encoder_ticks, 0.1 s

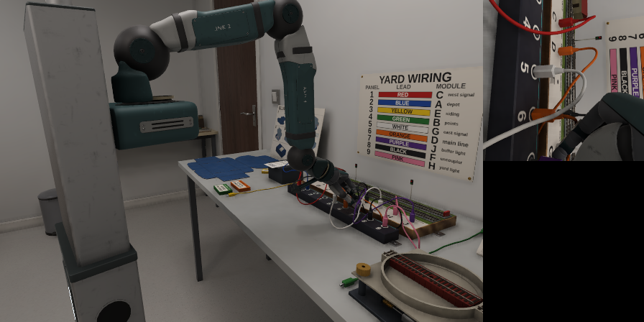R joints 18 71 107 -54 -52, 588 -192 63, 29 -59 -75, 93 35 8, 1, tips 16 35 125, 16 58 126, 7 44 67. Torso joints 812. Base. Camera -174 -684 417, 56 79 -24, 81 -59 -4
2256,2851,3266,1432,1461,1,16,35,125,16,58,126,7,44,67,812,0,0,2048

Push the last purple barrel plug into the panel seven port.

2252,2858,3264,1428,1463,0,16,42,123,17,51,124,7,44,67,812,0,0,2048
